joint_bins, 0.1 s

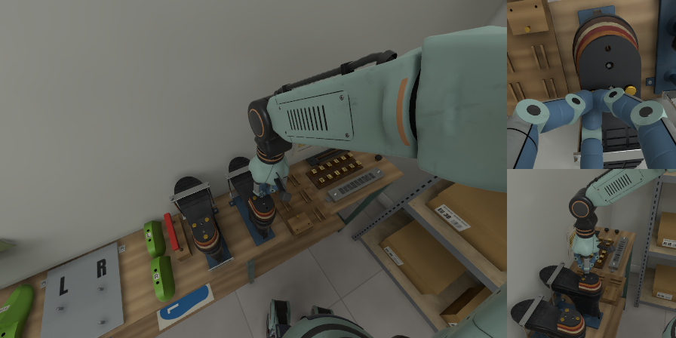R joints -35 6 115 -5 53 -50, 327 226 1049, 0 0 -100, 5 100 0, 0, tips 0 -5 146, 5 3 146, -5 3 147. Torso joints 277. Base. Camera 46 222 1519, 59 9 -80, 14 -99 0

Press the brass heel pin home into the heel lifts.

137 125 130 129 129 119 0 128 115 134 143 137 138 113 137 138 128 128 128 128
